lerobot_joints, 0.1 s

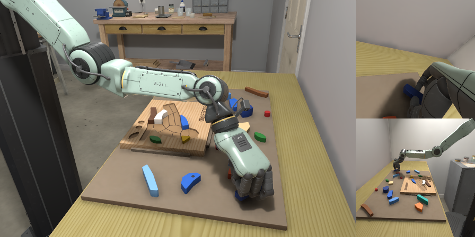R joints -26 39 51 -27 -59 45, 779 264 29, 4 -1 -100, 98 -20 4, 6, tips 22 37 128, 24 72 131, 8 52 78, -13 50 70. Torso joints 730. Base. Camera 1062 -184 509, -68 57 -47, 66 75 -4
{"j1.pos": -25.7, "j2.pos": 39.1, "j3.pos": 50.7, "j4.pos": -26.5, "j5.pos": -59.4, "j6.pos": 45.0, "grip.pos": 5, "thumb_x.pos": 22.2, "thumb_y.pos": 37.2, "thumb_z.pos": 128.1, "index_x.pos": 24.1, "index_y.pos": 71.6, "index_z.pos": 130.7, "middle_x.pos": 8.3, "middle_y.pos": 52.4, "middle_z.pos": 77.9, "ring_x.pos": -13.5, "ring_y.pos": 49.6, "ring_z.pos": 69.8, "t1.pos": 729.5, "forward.pos": 0.0, "left.pos": 0.0, "turn_left.pos": 0.0}

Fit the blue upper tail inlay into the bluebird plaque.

{"j1.pos": -26.5, "j2.pos": 37.8, "j3.pos": 56.5, "j4.pos": -26.0, "j5.pos": -64.0, "j6.pos": 43.8, "grip.pos": 0, "thumb_x.pos": 22.4, "thumb_y.pos": 41.6, "thumb_z.pos": 126.0, "index_x.pos": 25.1, "index_y.pos": 65.6, "index_z.pos": 128.1, "middle_x.pos": 8.0, "middle_y.pos": 53.4, "middle_z.pos": 76.4, "ring_x.pos": -13.5, "ring_y.pos": 50.0, "ring_z.pos": 68.9, "t1.pos": 729.5, "forward.pos": 0.1, "left.pos": 0.0, "turn_left.pos": 0.0}
